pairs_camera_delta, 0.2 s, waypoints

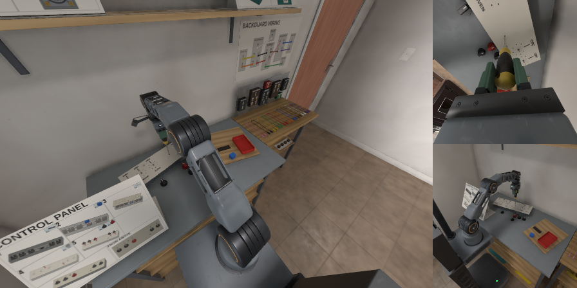R -285 -56 758, -2 69 72, -52 -62 59, 32. Base. Camera 750, 0 -71 -71

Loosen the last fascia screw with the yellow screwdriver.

position x=-15 y=+4 z=-6 rotation rx=-0.5 ry=+18.0 rz=+19.5 grip=-9 | base forward=+0 left=+0 turn_left=+0.0
